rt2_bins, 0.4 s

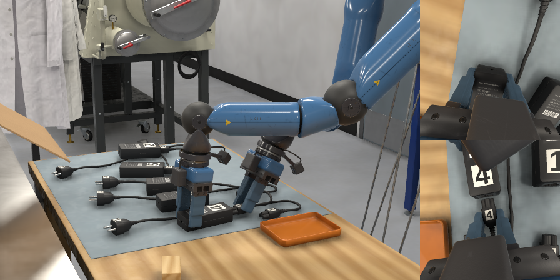R 515 75 877, 49 13 -86, 26 -96 0, 24. L 655 113 875, 12 4 -99, 27 -96 -1, 50. Base. Camera 940 1422 1445, -24 -93 -28, -97 25 0

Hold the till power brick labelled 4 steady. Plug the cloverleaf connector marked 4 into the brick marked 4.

0 136 130 128 128 128 128 255 127 128 128 126 129 128 147 128 128 128
